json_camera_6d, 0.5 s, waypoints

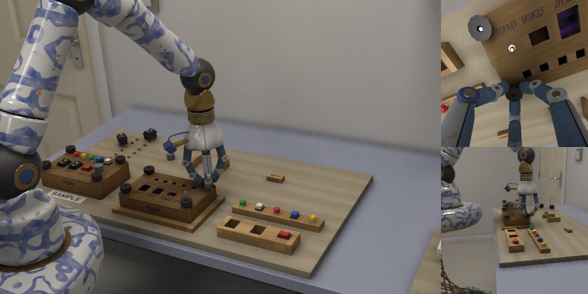R -30 74 1411, 7 89 44, -14 -43 89, 19, tips 0 -17 146, 15 8 146, -15 10 146. Base. Camera 766, -7 -90 -44
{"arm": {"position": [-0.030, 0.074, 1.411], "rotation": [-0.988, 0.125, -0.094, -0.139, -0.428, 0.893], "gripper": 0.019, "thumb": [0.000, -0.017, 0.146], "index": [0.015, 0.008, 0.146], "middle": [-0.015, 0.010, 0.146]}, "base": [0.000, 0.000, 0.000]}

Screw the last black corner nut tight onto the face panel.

{"arm": {"position": [-0.030, 0.075, 1.410], "rotation": [-0.561, -0.328, 0.760, 0.825, -0.301, 0.479], "gripper": 0.004, "thumb": [0.000, -0.002, 0.138], "index": [-0.005, -0.002, 0.135], "middle": [0.002, -0.003, 0.135]}, "base": [0.000, 0.000, 0.000]}
